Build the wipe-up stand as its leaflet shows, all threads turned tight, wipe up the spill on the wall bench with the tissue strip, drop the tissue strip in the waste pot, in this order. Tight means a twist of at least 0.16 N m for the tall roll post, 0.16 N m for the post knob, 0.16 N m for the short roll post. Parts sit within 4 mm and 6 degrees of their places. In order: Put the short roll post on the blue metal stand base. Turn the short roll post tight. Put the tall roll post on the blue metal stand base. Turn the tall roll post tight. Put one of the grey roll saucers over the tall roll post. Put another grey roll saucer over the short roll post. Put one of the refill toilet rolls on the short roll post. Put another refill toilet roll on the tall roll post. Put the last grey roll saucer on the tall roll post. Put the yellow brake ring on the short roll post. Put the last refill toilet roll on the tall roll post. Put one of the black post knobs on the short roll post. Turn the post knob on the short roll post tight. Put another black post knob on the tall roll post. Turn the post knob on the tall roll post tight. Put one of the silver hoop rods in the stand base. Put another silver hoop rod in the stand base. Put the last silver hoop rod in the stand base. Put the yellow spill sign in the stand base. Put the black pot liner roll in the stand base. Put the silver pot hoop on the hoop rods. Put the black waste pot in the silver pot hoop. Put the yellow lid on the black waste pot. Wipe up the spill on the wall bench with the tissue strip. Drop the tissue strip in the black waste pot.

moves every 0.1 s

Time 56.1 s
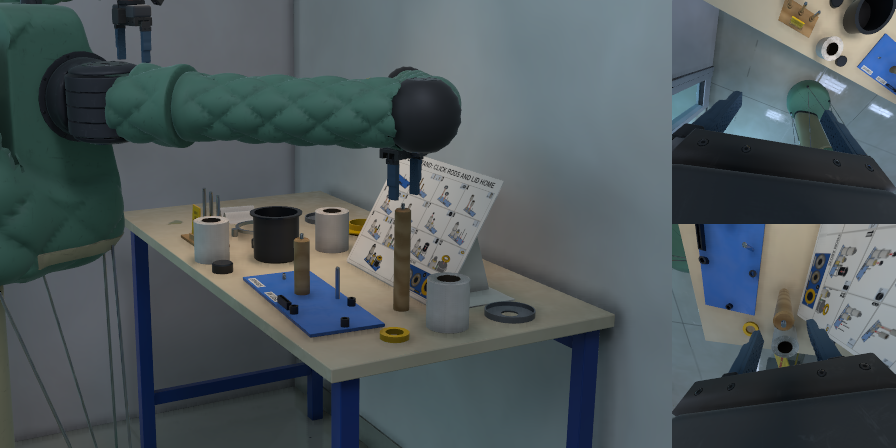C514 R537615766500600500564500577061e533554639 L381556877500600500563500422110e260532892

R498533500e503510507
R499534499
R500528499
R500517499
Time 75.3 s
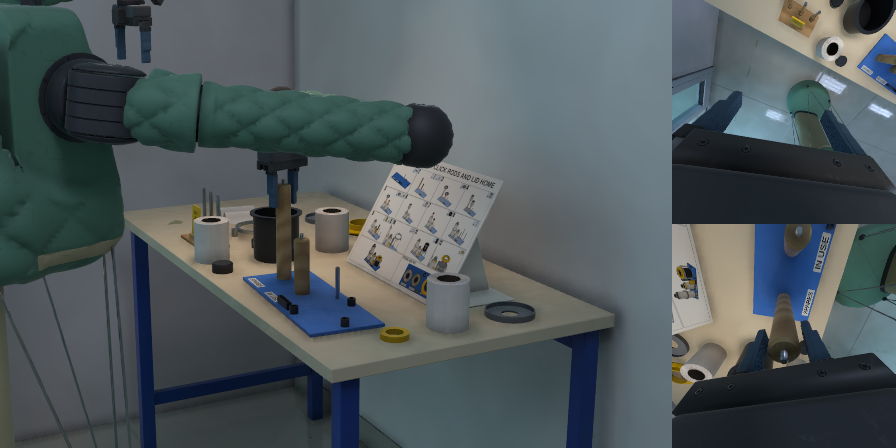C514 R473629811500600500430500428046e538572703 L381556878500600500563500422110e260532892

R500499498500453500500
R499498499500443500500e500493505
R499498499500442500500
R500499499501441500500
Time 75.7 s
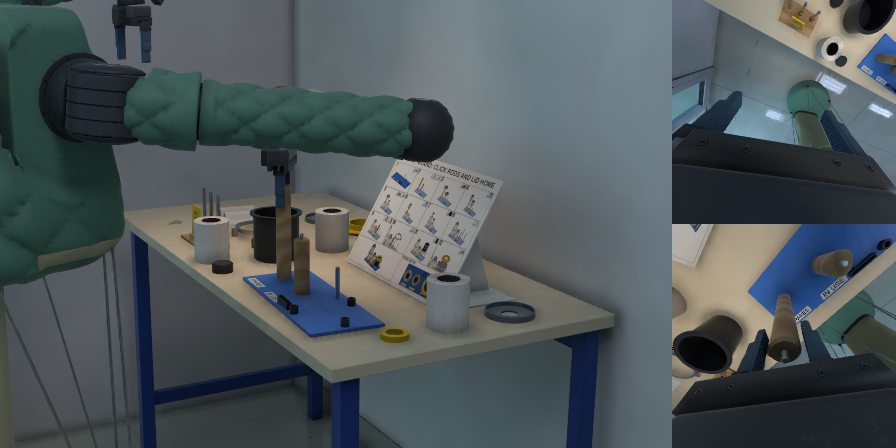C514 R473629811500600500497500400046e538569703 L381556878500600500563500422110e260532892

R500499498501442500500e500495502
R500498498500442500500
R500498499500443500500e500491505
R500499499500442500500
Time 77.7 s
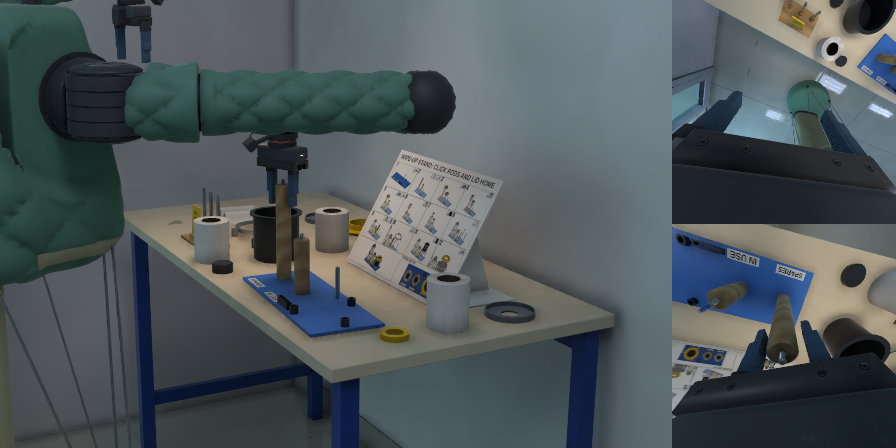C514 R473629811500600500415500553046e539557704 L381556878500600500563500422110e260531892

R500500498500443500500
R500498499500442500500
R500498499500445500500
R500498499500464500500
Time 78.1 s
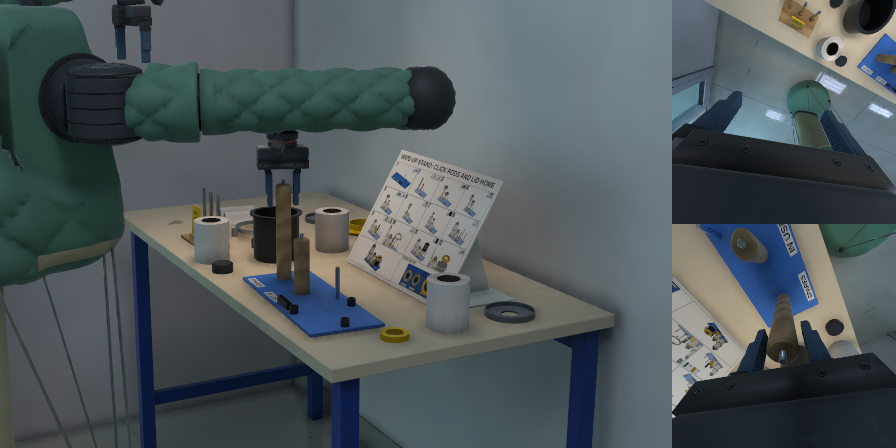C514 R473629811500600500403500476046e539556705 L381556878500600500563500422110e260532892

R499499498
hold
R500499498500500500460
R500499499500500500460
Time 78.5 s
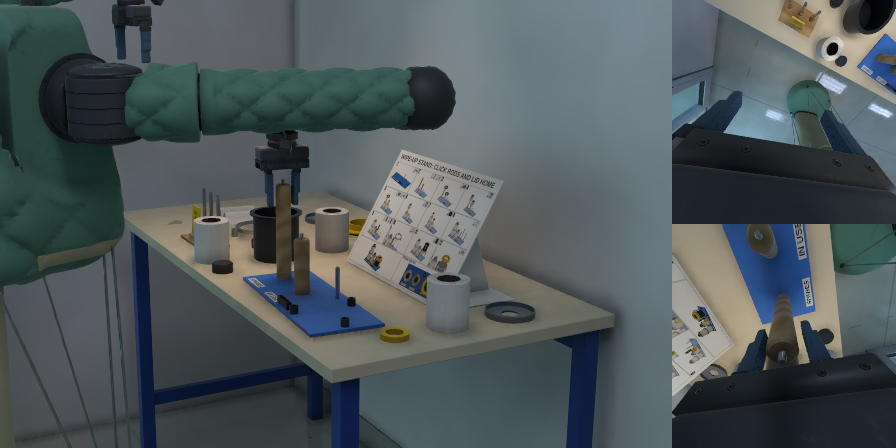C514 R473629811500600500407500464046e539556705 L381556878500600500563500422110e260532892

R500499499501500500460
R499499498501500500466
hold
hold
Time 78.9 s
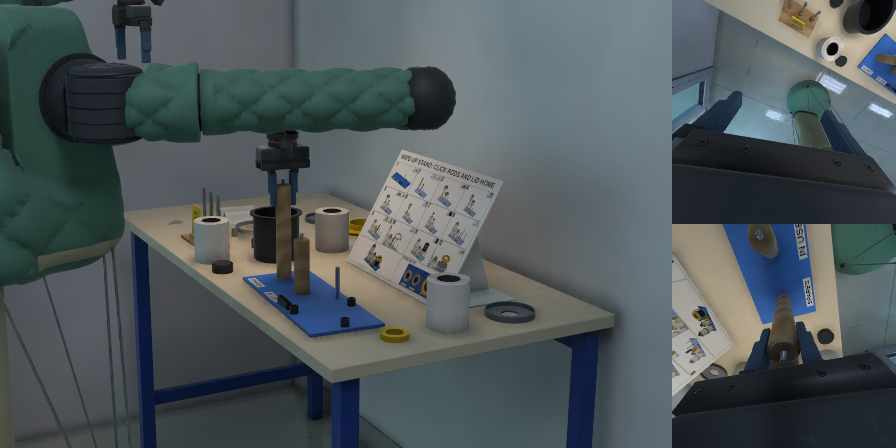C514 R473629811500600500407500463033e539556704 L381556878500600500563500422110e260532892

hold
hold
hold
hold
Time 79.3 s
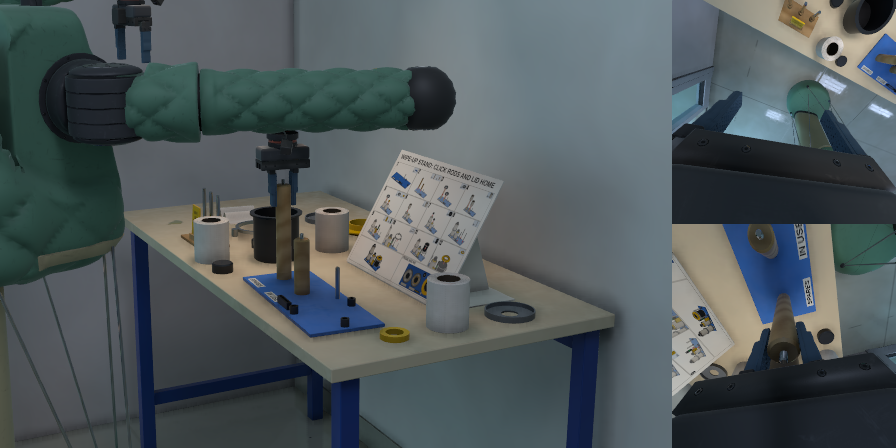C514 R473629811500600500407500464033e539556704 L381556878500600500563500422110e260532892

hold
R499499499500524500500e499499505
R499499499500547500500
R499499498500559500500
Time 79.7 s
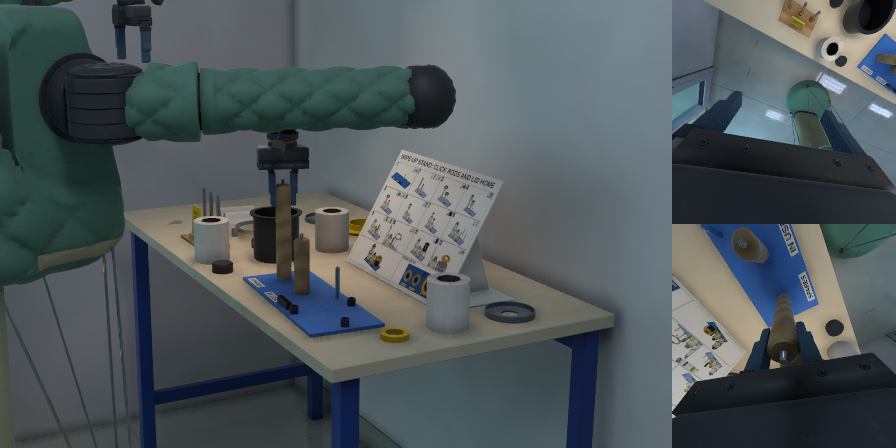C514 R473629811500600500400500494033e539555705 L381556877500600500563500422110e260532892

R499499498500559500500
R499499498500558500500
R498499498500559500500e499506504
R498499498500559500500
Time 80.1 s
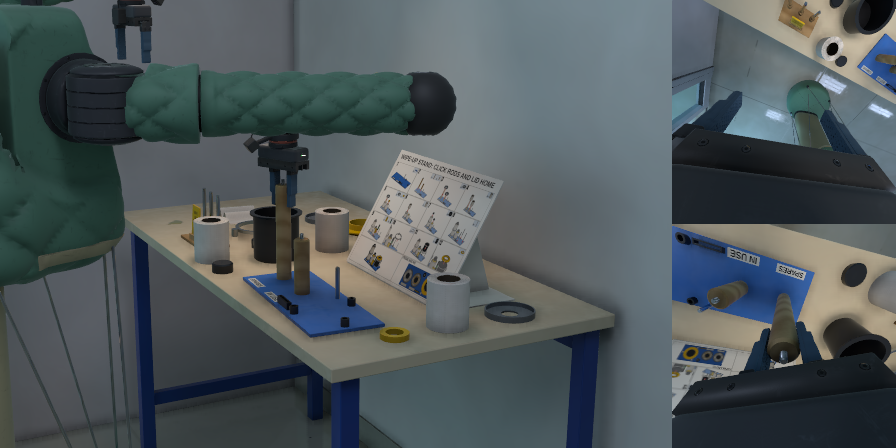C514 R474629811500600500429500570033e539558704 L381556878500600500563500422110e260532892

R498499499500559500500
R498499499500559500500e499505505
R498499499500559500500
R497499499500558500500
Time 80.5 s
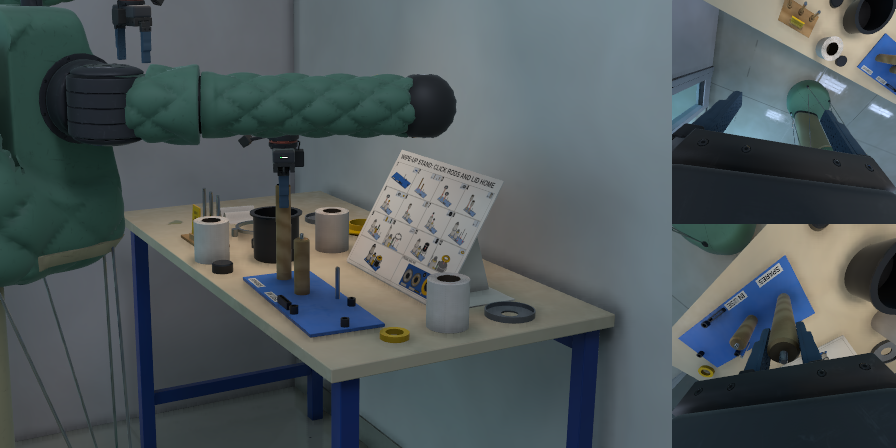C514 R474629811500600500503500600033e539559704 L381556877500600500563500422110e260532892

R497499499500560500500
R497499500500560500500e499507505
R498499500500559500500
R498499500500558500500
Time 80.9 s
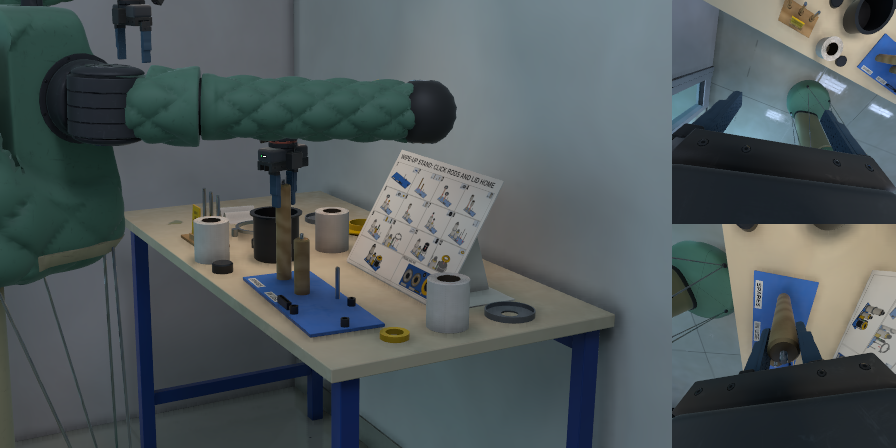C514 R474629810500600500577500564033e539562703 L381556877500600500563500422110e260532892

R498499500500559500500
R498499501500559500500e499506505
R498499501500560500500
R498499501500559500500
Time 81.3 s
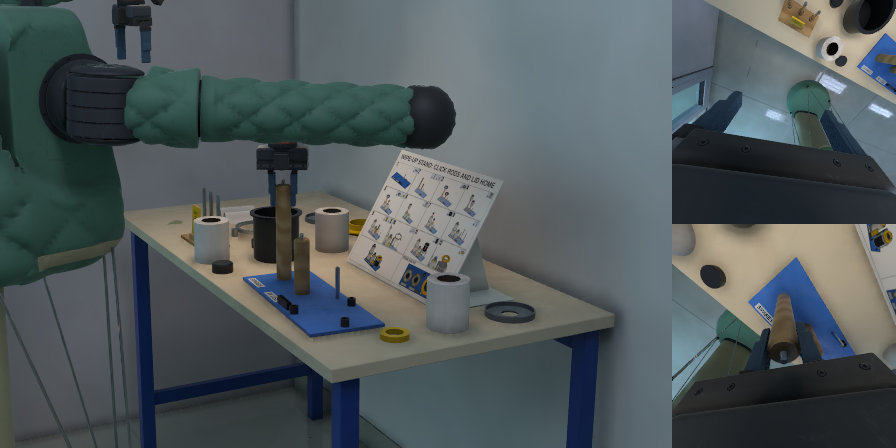C514 R473629810500600500599500486033e539564703 L381556877500600500563500422110e260532892

R499499501500558500500
R499499501500558500500e499506504
R499499501500559500500
R499499500501559500500
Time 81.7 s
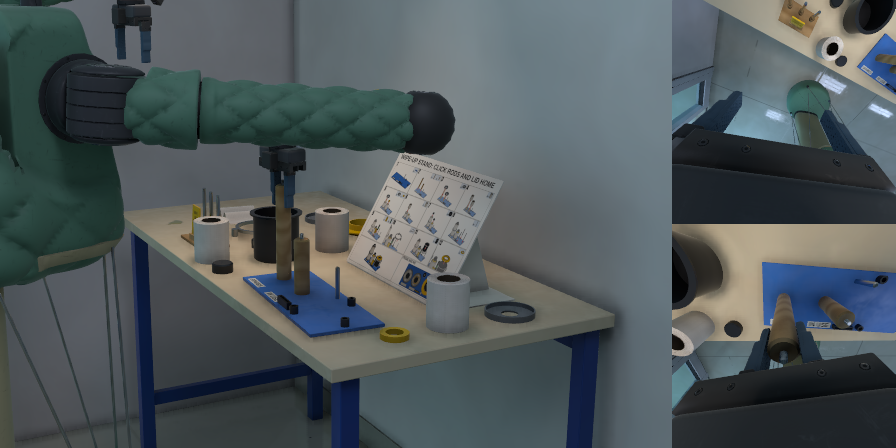C514 R473629810500600500556500417033e539567703 L381556878500600500563500422110e260532892

R500499500501559500500
R500499500500559500500e499509502
R500499500500560500500
R500499500500560500500
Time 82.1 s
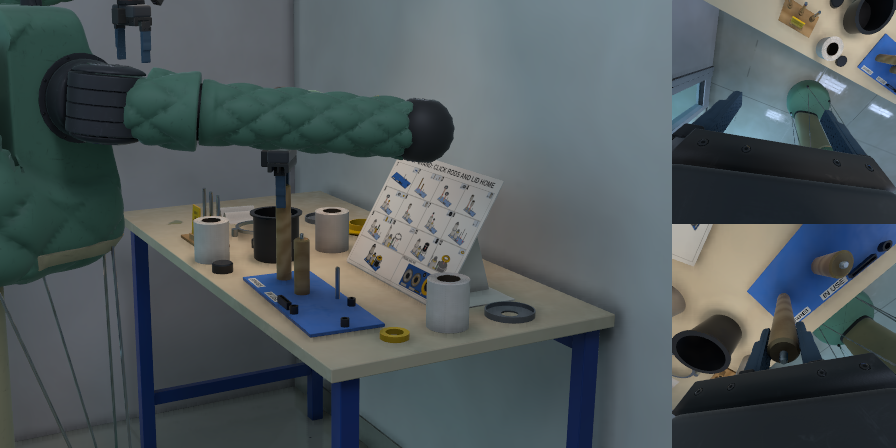C514 R473629811500600500477500403033e538570703 L381556878500600500563500422110e260532892

R500499499500556500513e499508502
R500499499500536500500
R499499499500515500500
hold
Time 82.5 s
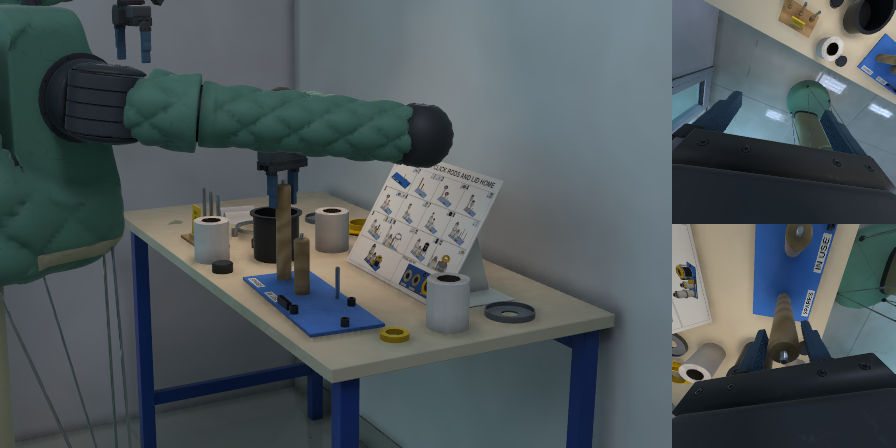C514 R473629811500600500431500428046e538572703 L381556878500600500563500422110e260532892

hold
hold
R500498499500477500500
R500498499500454500500
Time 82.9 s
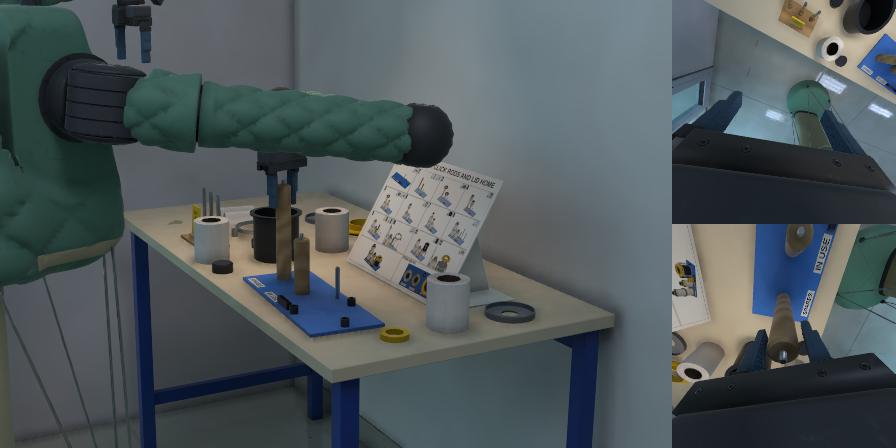C514 R473629811500600500439500421046e538572703 L381556878500600500563500422110e260532892

R500499499501442500500e500494503
R500499498501441500500
R500499498500441500500
R500499498500441500500e500493504
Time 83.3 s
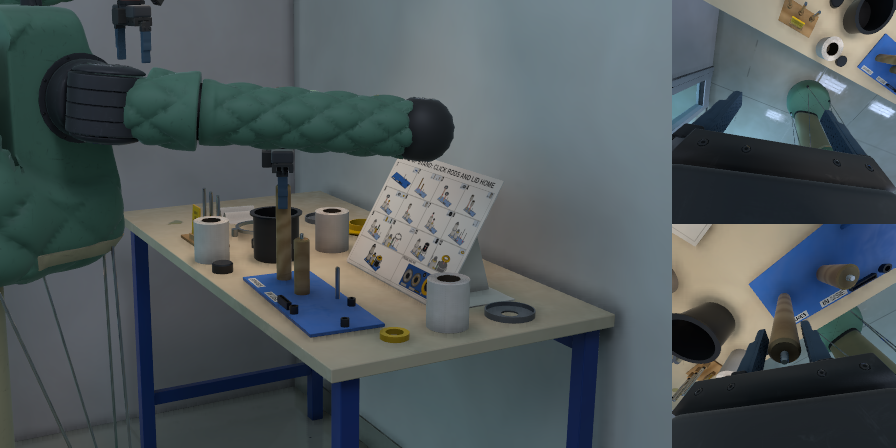C514 R473629811500600500516500401046e538569703 L381556878500600500563500422110e260532892

R500499499500440500500
R500498499500441500500
R499499499500442500500
R500498499501442500500e500493503
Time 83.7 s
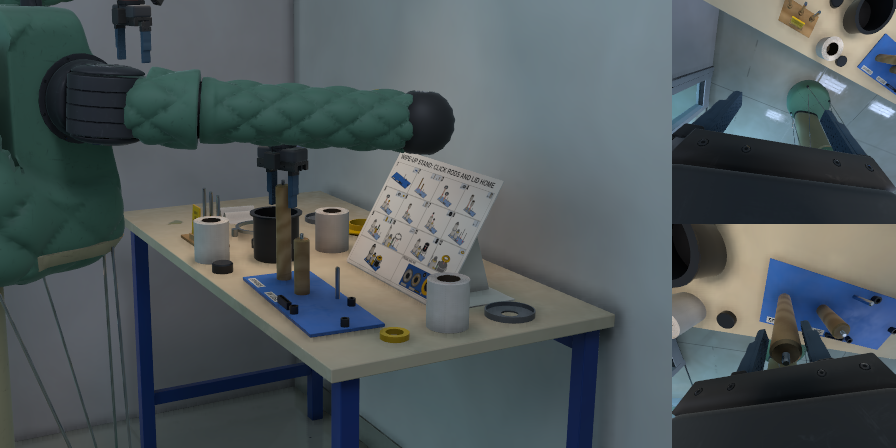C514 R473629811500600499584500446046e539566704 L381556878500600500563500422110e260532892

R500498498501441500500
R500498498500442500500
R499500498500442500500
R500499499500443500500e500496503
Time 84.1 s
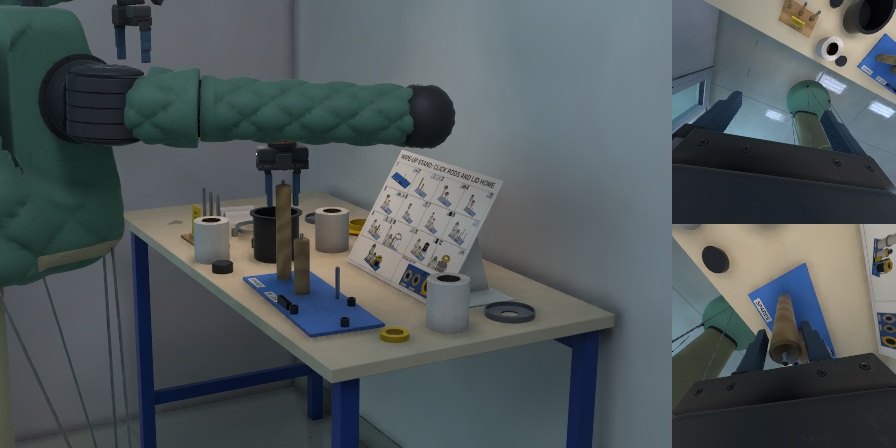C514 R473629811500600500596500527046e539563704 L381556878500600500563500422110e260532892

R500499499500442500500
R500498499500441500500
R499499498500442500500e500496503
R500498499500442500500
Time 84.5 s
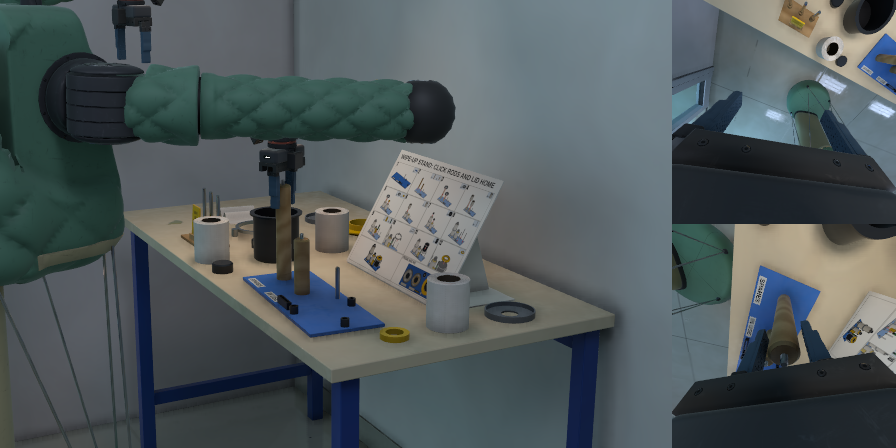C514 R473629811500600500545500589046e539561704 L381556878500600500563500422110e260532892

R500498499500441500500
R500499498500442500500e500495503
R500499498500443500500
R500499499500441500500
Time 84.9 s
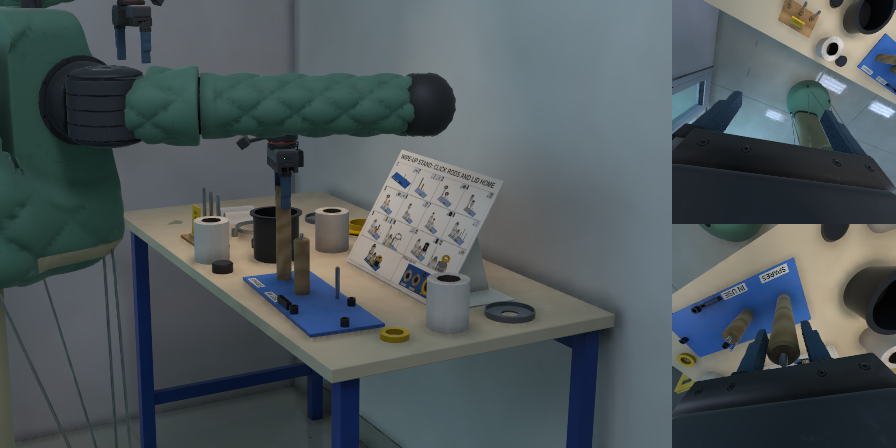C514 R473629811500600500464500593046e539558704 L381556877500600500563500422110e260533892

R499498499500441500500e499496505
R499499498500442500500
R500498499500442500500
R500499499500441500500
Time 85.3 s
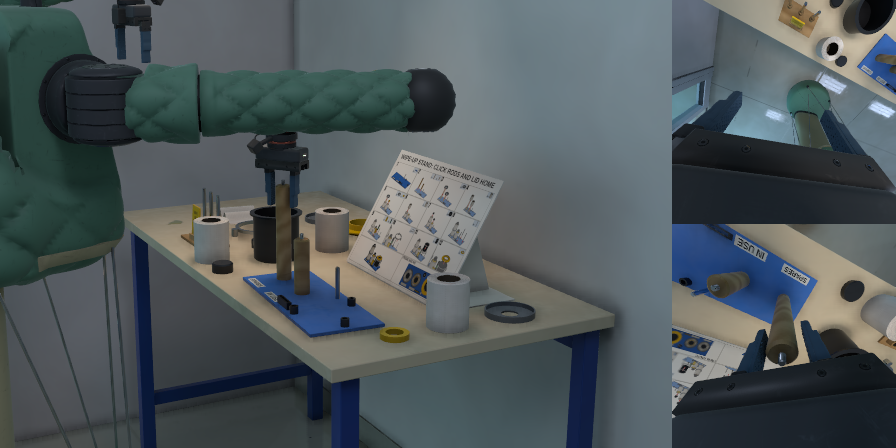C514 R473629811500600500407500536046e539557704 L381556878500600500563500422110e260532892

R500499499500441500500e499496505
R500499498500445500500
R500498499500465500500
R500499498500487500500
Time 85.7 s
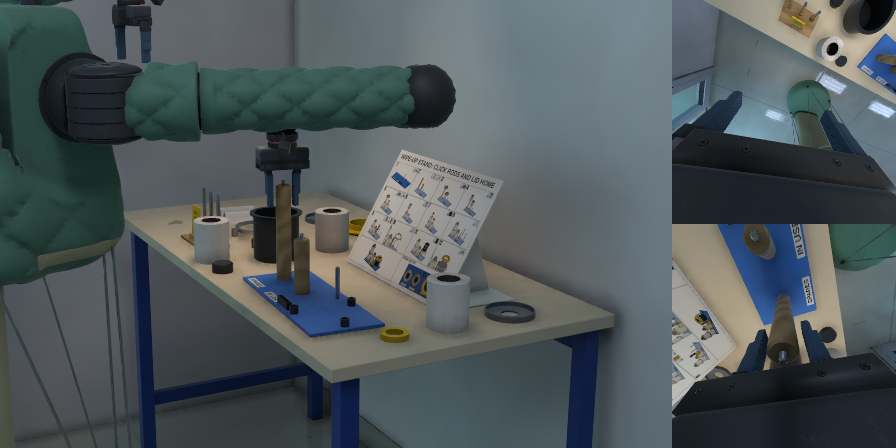C514 R473629811500600500406500466046e539555705 L381556878500600500563500422110e260532892

R500498499500498500500
R500499499500500500460
R499499499500500500460
R499499498500500500460
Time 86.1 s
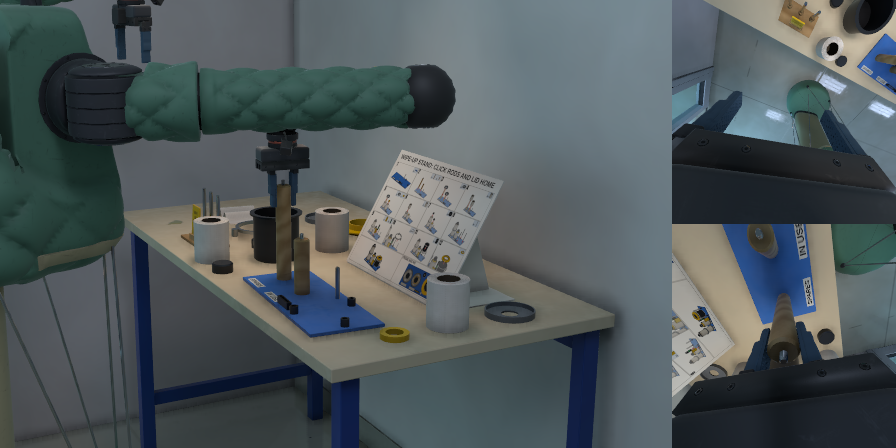C514 R473629811500600500407500464033e539555705 L381556878500600500563500422110e260532892

hold
hold
hold
hold
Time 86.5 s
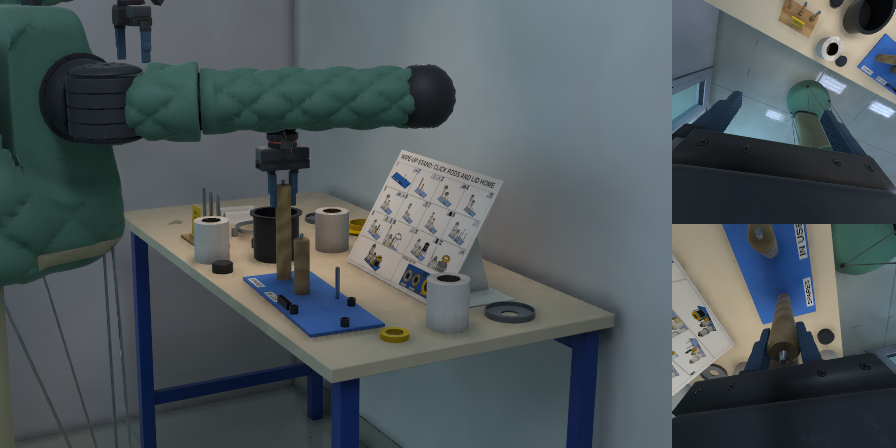C514 R473629811500600500407500464033e539555705 L381556878500600500563500422110e260532892

hold
R499499498500524500500
R499499498500547500500
R499499498500558500500e500506502
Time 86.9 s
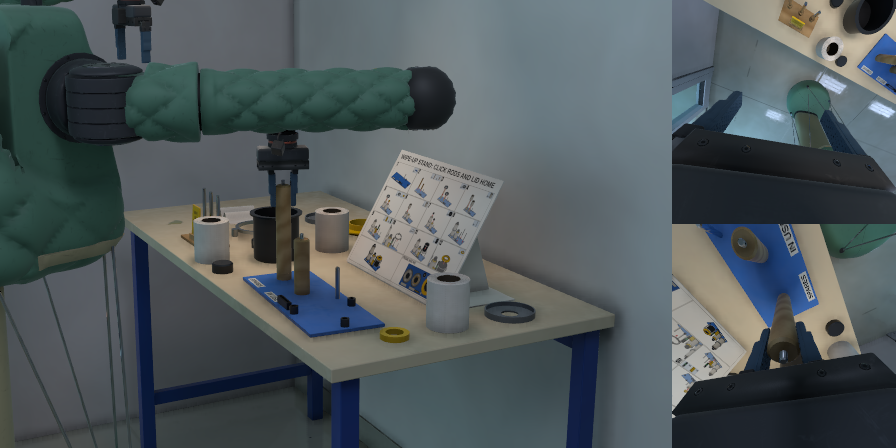C514 R473629811500600500400500494033e539556705 L381556878500600500563500422110e260532892

R499499498500559500500
R498499498500559500500
R498499498500559500500e499507504
R498499498500559500500
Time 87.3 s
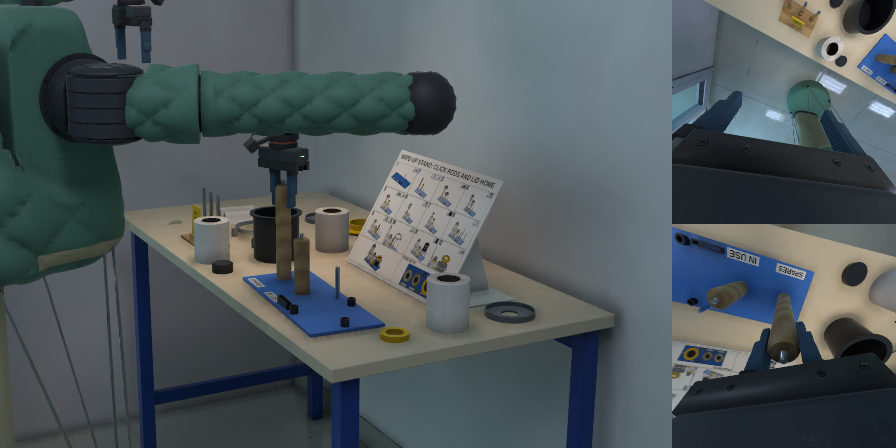C514 R474629811500600500429500570033e539558704 L381556878500600500563500422110e260532892

R497499498500558500500
R497499498500559500500e499507504
R497499499500559500500
R497499499500560500500
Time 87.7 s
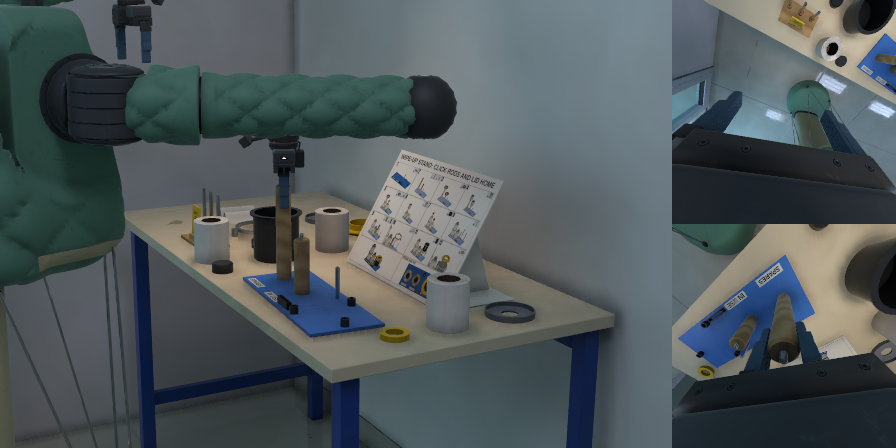C514 R474629811500600500504500600033e539560704 L381556877500600500563500422110e260532892

R497499499500559500500e499507504
R497499500500559500500
R497499500500559500500
R497499500500558500500e499506505
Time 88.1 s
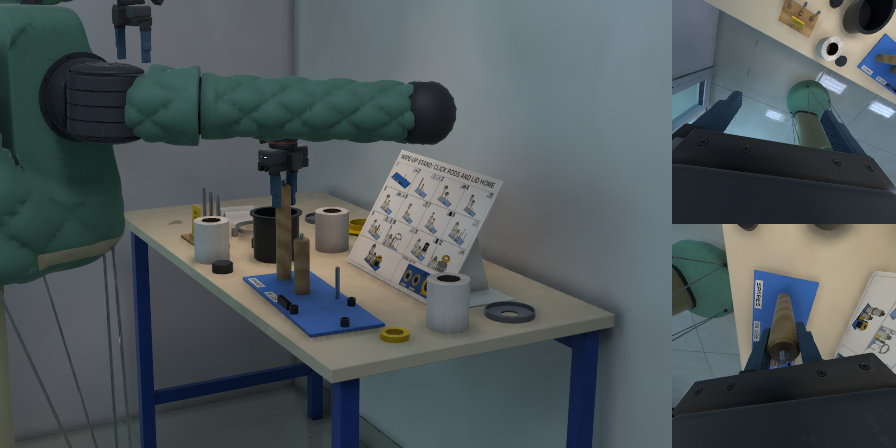C514 R474629810500600500576500565033e539562703 L381556877500600500563500422110e260532892

R498499501500560500500
R498499501500560500500
R498499501500558500500
R498499501500559500500e499507504
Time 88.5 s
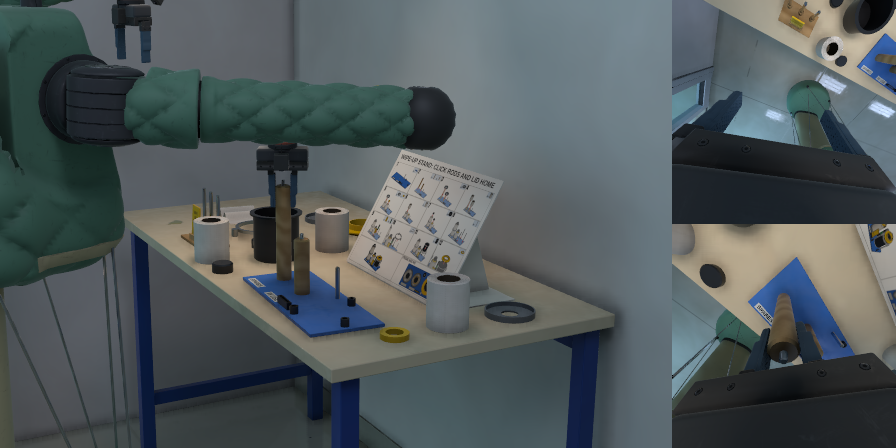C514 R473629810500600500599500487033e539565703 L381556877500600500563500422110e260532892

R499499501500559500500
R499499501500560500500
R499499501500559500500
R500499501500558500500e499508503
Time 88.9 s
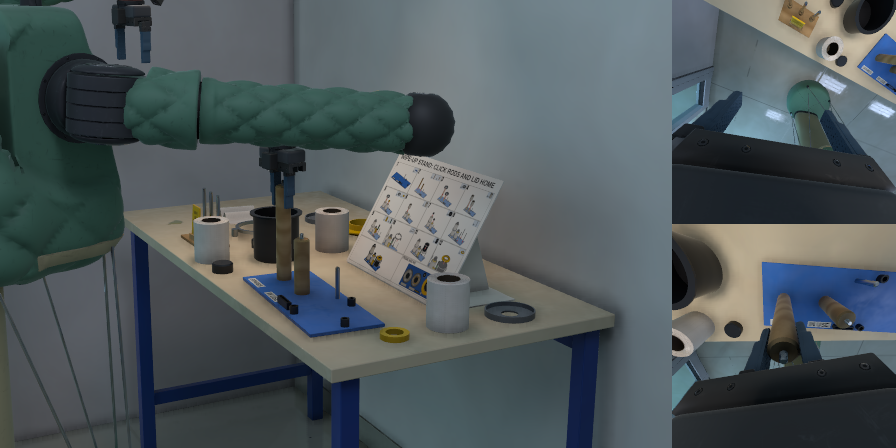C514 R473629810500600500556500417033e539567703 L381556878500600500563500422110e260532892

R500499501500559500500
R500499500500560500500
R500499500500559500500e499509502
R500499500500559500500
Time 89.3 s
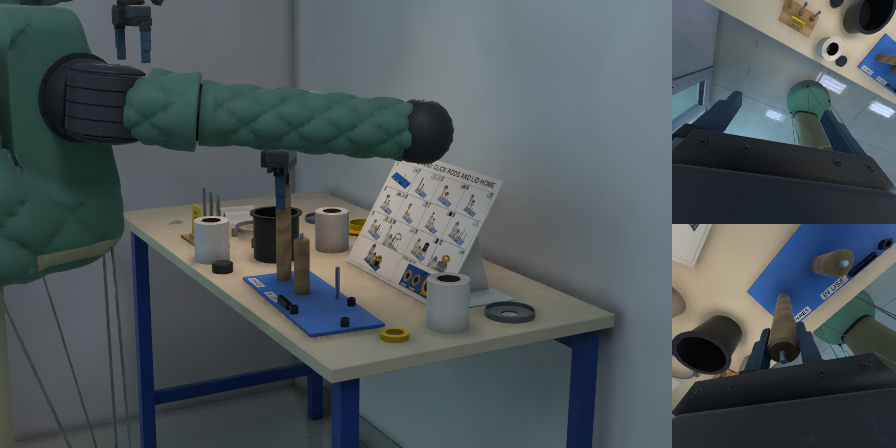C514 R473629811500600500476500403033e538570703 L381556878500600500563500422110e260532892

R500499499500555500513
R500499499500535500500
R500499499500514500500
hold
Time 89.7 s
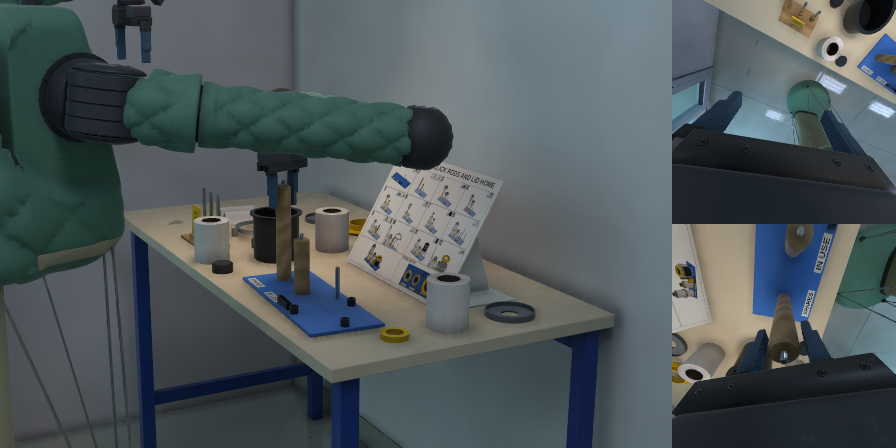C514 R473630811500600500431500428046e538573703 L381556878500600500563500422110e260532892

hold
hold
R500499498500477500500e500497503
R500499498500454500500
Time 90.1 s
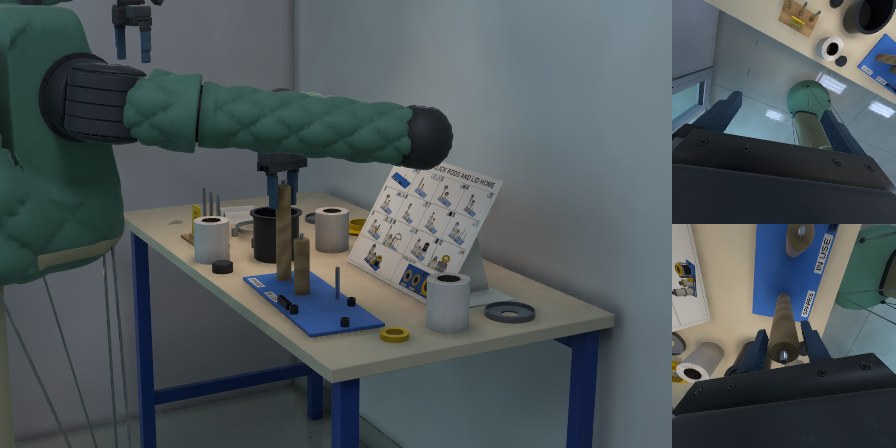C514 R473630811500600500439500421046e538572703 L381556878500600500563500422110e260532892

R500498499501442500500
R499498499501442500500e500492504
R499499498500442500500
R500499498500442500500
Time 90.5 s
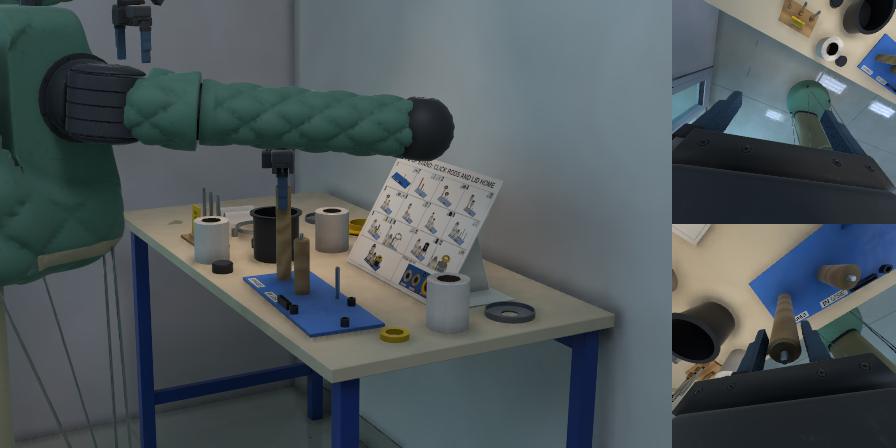C514 R473630811500600500517500401046e538569703 L381556878500600500563500422110e260532892

R500498499500441500500
R500498499500442500500e500494504
R500499499500441500500
R500499498500442500500e500492504
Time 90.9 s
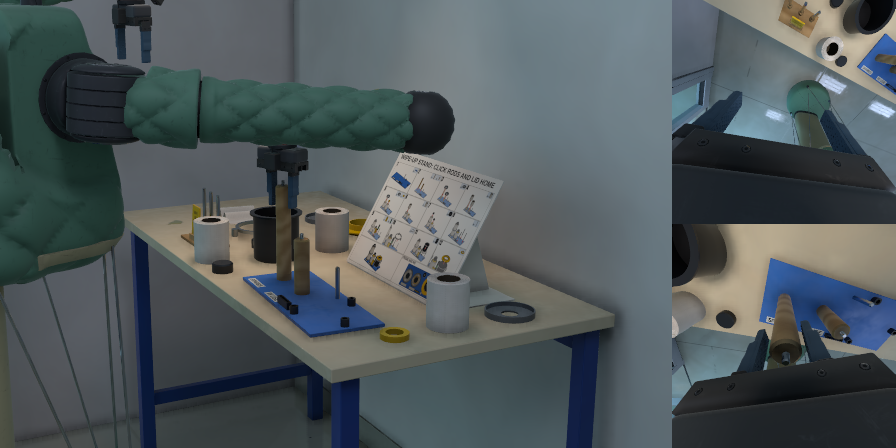C514 R473630811500600500585500447046e539566703 L381556878500600500563500422110e260532892

R499499498501443500500
R500498499501442500500
R500499499500442500500
R500499499500442500500e500493504
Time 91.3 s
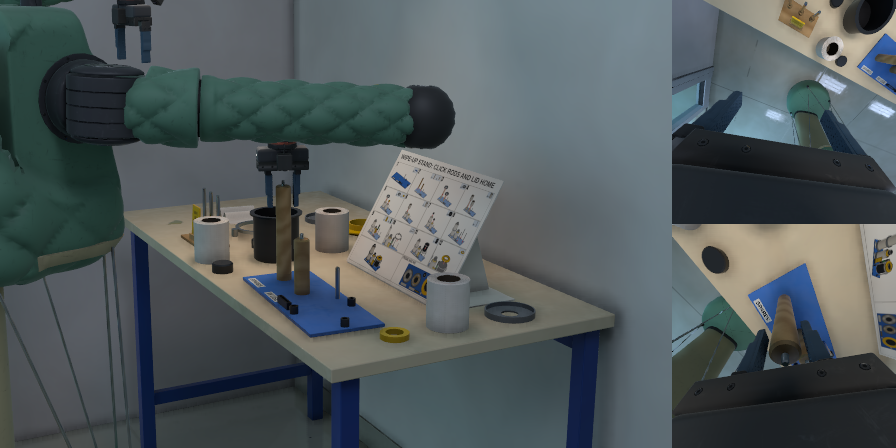C514 R473630811500600500596500528046e539564704 L381556878500600500563500422110e260532892

R500499499500443500500
R500498499500441500500
R499498498500442500500
R499498498500441500500e500495503
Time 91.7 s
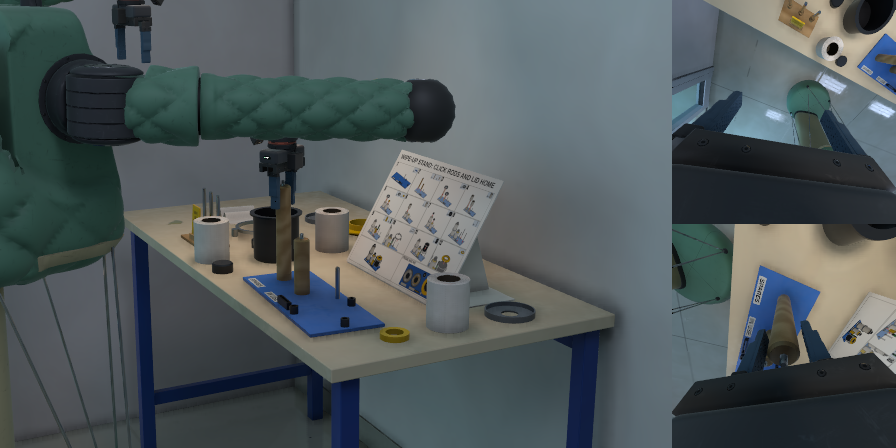C514 R473630811500600500544500590046e539561704 L381556878500600500563500422110e260532892

R500499498500442500500
R500499499500442500500
R500499499500441500500
R500498499500443500500e499496505
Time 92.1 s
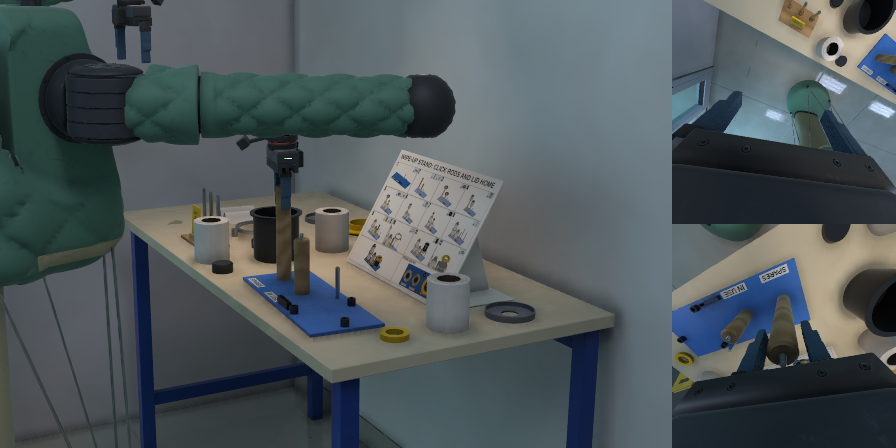C514 R473630811500600500463500593046e539559704 L381556878500600500563500422110e260532892

R500498499500443500500
R500498499500441500500
R499499498500442500500e500495504
R500499498500442500500
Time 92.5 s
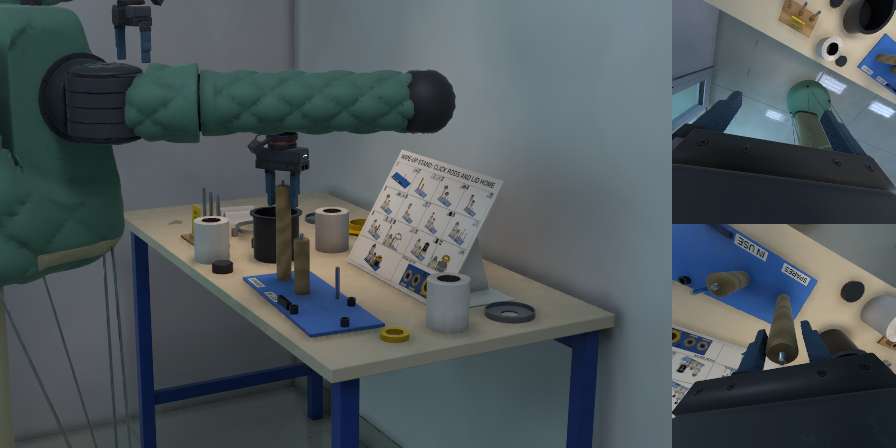C514 R473630811500600500406500535046e539556705 L381556878500600500563500422110e260532892

R500499499500442500500
R500499499500447500500
R500499499500464500500
R500499498
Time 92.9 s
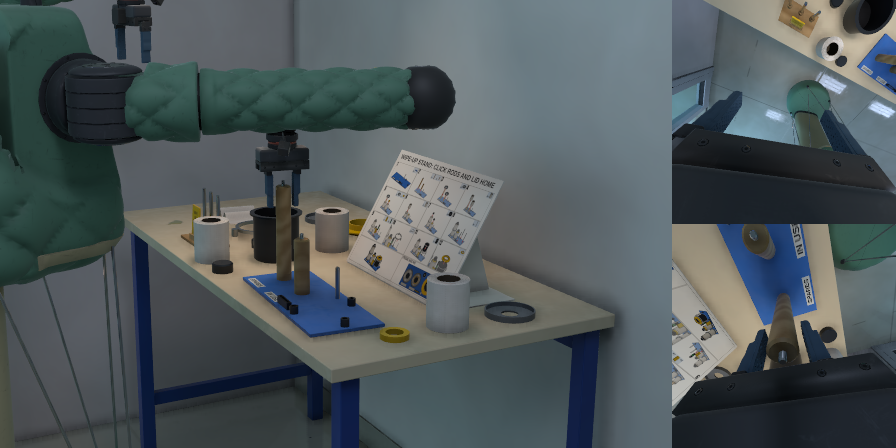C514 R473630811500600500406500466046e539555705 L381556878500600500563500422110e260532892

hold
R500498498500500500460
R500498499500500500460
R500498499500500500460
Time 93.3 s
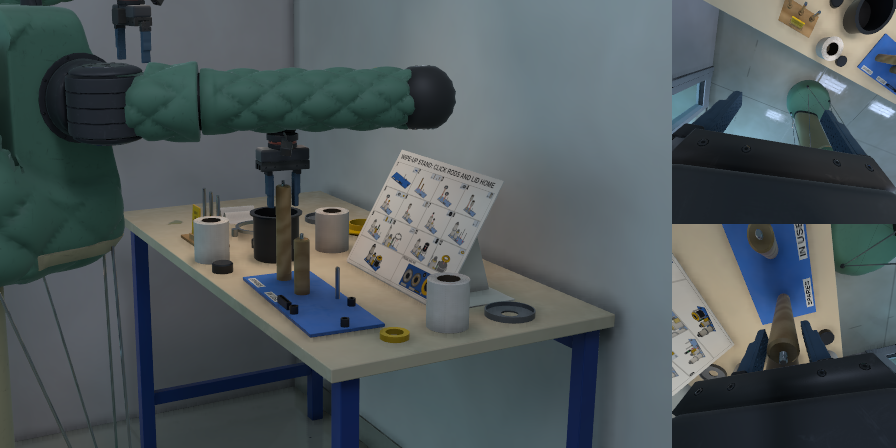C514 R473629811500600500407500463038e539555705 L381556878500600500563500422110e260532892

R499499499500500500462
hold
hold
hold
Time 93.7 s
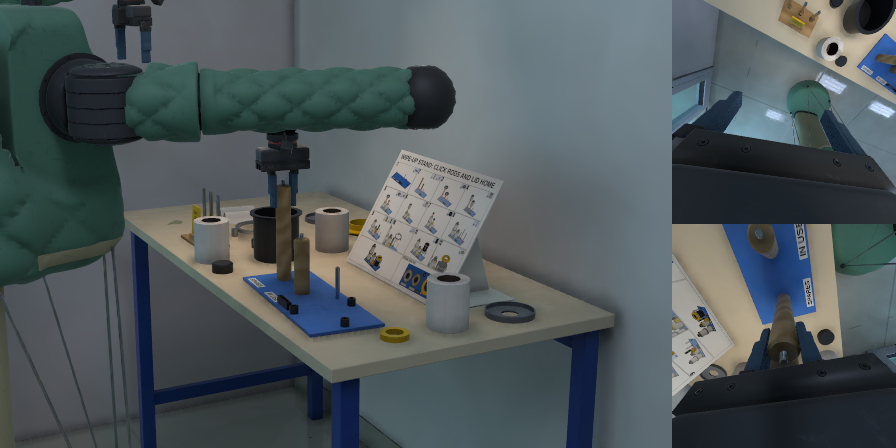C514 R473629811500600500407500463033e539555705 L381556878500600500563500422110e260532892

hold
hold
hold
R499499498501523500500e499502503
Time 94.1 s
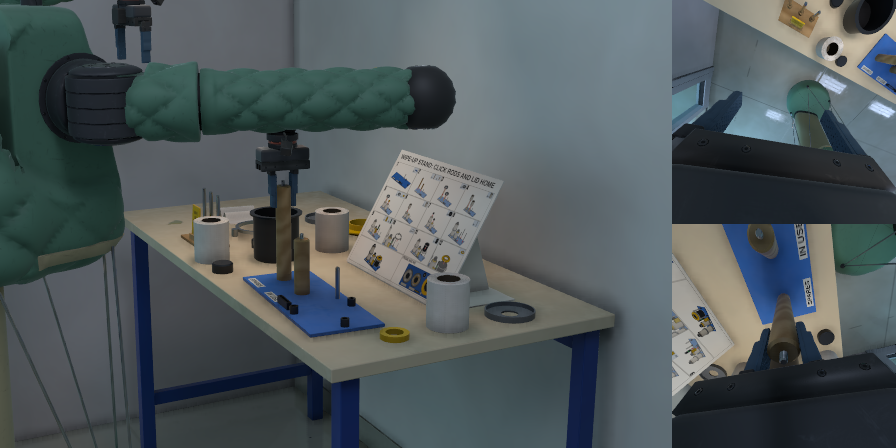C514 R473629811500600500407500463033e539555705 L381556878500600500563500422110e260532892

R499499498501546500500
R499499498500557500500
R499499498500559500500e500505502
R499499498500558500500
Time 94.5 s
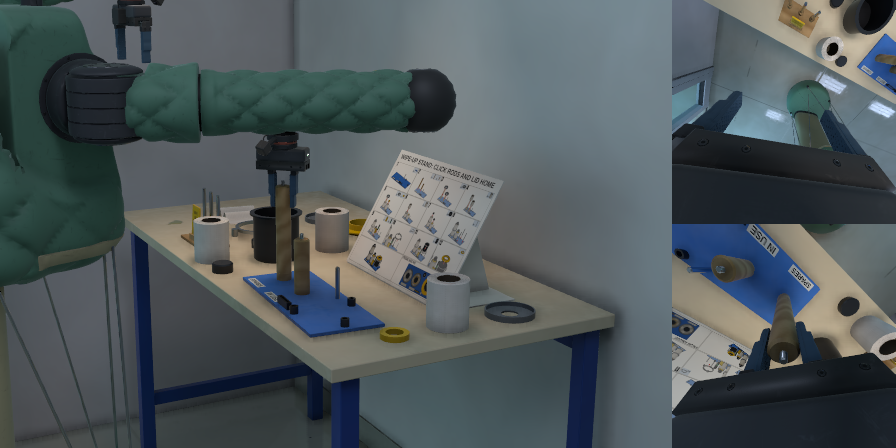C514 R473630811500600500406500534033e539556704 L381556878500600500563500422110e260532892

R498499499500559500500
R498499499500559500500
R498499499500559500500e499505505
R498499499500559500500
